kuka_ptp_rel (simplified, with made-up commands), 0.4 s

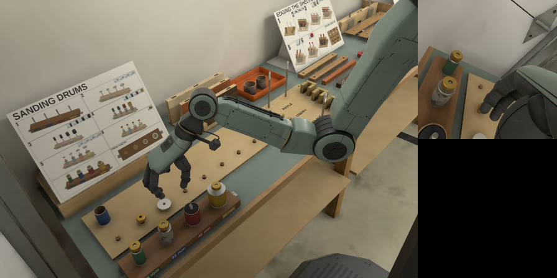R joints -40 13 102 17 -81 -26, 457 417 128, 1 2 -100, 37 93 2, 48, tips 20 23 148, 31 89 150, 8 90 150, -13 48 79. Torso joints 766. Base. Camera -126 736 815, 60 -49 -63, -68 -72 -9

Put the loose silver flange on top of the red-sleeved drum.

PTP_REL {A1 5.79, A2 11.23, A3 -19.04, A4 15.18, A5 -7.43, A6 -31.94}
GRIP(47.5)
